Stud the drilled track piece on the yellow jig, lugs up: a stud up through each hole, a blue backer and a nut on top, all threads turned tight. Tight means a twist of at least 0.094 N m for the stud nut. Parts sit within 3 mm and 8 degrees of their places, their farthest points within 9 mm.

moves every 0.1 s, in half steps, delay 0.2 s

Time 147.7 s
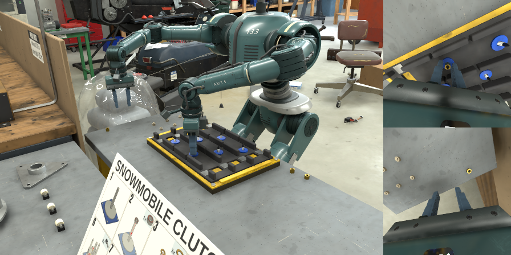C523 R423618595500600499405500469039e454556664 L495631509500600499507501600021e562554485

L500500500500404500500e498498501
L500500500500392500500
L500500500500388500500e496496502
L500500500500386500500
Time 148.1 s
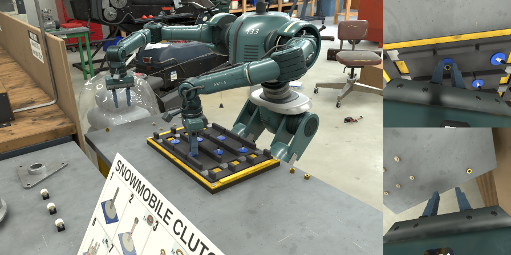C523 R423619595500600499405500469039e454556664 L495631509500600499467501594019e562554485

L500500500500384500500e496496502
L500500500500384500500
L500500500500386500500
L500500500500386500500e496496502
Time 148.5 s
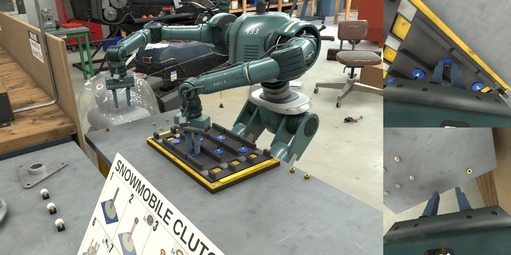C523 R423619595500600499405500469039e454556664 L495631509500600499408500540019e562554485

L500500500500384500500
L498498501500384500500e496494502
L501500502500386500500
L500500500500384500500e496496502
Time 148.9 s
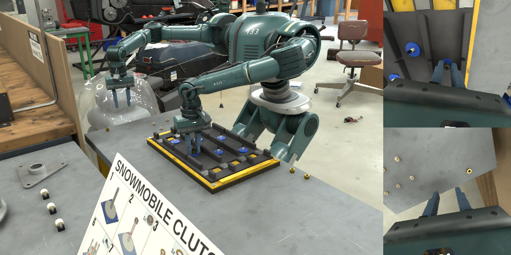C523 R423618595500600499405500469039e454556664 L494631509500600499409499459019e562553485

L502502499500384500500
L500500500500386500500e496494502
L501500502500386500500
L500500500500386500500e499490503
